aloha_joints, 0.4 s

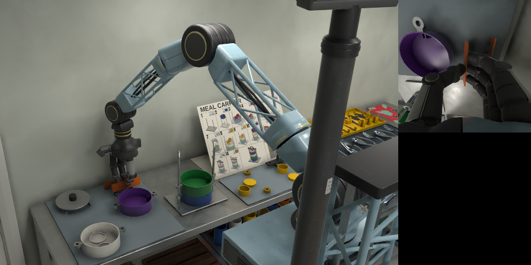R joints -9 53 9 82 -8 49 22, 795 201 66, -7 0 -100, 100 -3 -7, 0, tips 0 -9 174, 30 13 178, 0 13 178, -30 13 178. Torso joints 553. Base. Camera -506 774 972, 74 -50 -45, -55 -83 2
[-0.160, 0.933, 0.158, 1.434, -0.144, 0.851, 0.384, 0.00, 0.000, -0.009, 0.174, 0.030, 0.013, 0.178, 0.000, 0.013, 0.178, -0.030, 0.013, 0.178, 0.553, 0.000, 0.000, 0.000]

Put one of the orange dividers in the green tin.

[-0.084, 0.838, 0.155, 1.583, -0.145, 0.791, 0.322, 0.00, 0.000, 0.000, 0.169, 0.030, 0.008, 0.176, 0.000, 0.009, 0.176, -0.030, 0.008, 0.176, 0.554, 0.000, 0.000, 0.000]
